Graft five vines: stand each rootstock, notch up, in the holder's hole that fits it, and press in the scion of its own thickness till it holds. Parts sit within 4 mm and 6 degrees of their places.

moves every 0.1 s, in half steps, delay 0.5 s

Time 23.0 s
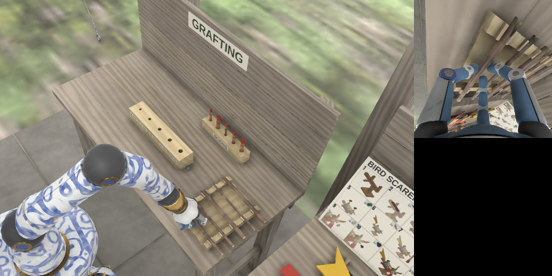C552 R506818408539591512573462557018t500482647i514509647m486509647e449690377

Rt500505498i496497497m504497497
Rt500508497i494495495m507495495
Rt500510496i493494495m509494495
R500498500
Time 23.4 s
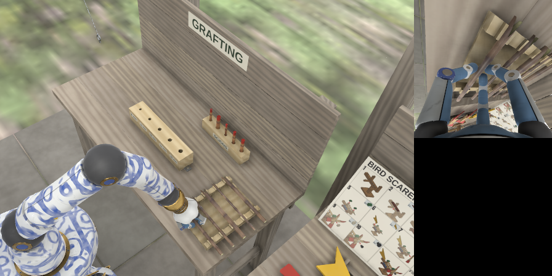C552 R506818408539591512573462557013t500480647i510506647m490506647e449690377

R500492500m506494496
R500484500
R500472500
R500466498e476478499
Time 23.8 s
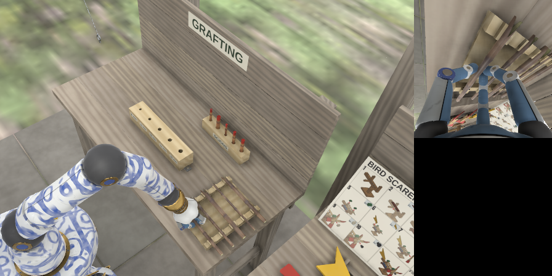C552 R506818408539591512573462557008t500481647i507505646m493505646e449690377

R500476500e486486493
Ri495493496m505494497
hold
hold
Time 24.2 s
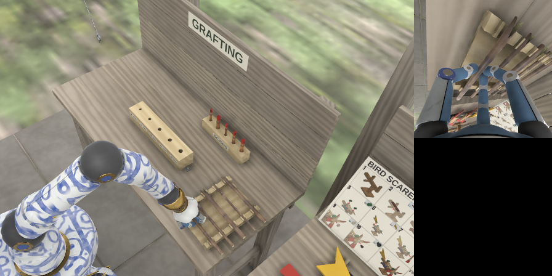C552 R506815408539591512573462557007t500481647i506505646m494505645e448689378

R498476508502500500500
R495452520504502500500
R490450538510506501500
R487458555518512499500
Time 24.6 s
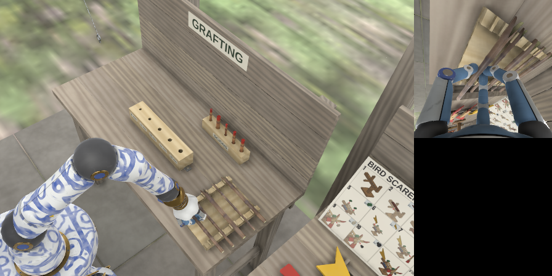C552 R506811408539591512573462557007t500481647i506504646m494504646e445686378

R485464559526518499500m504493496
R483470557530518500500
R483476555530520500500
R483480555530520502500
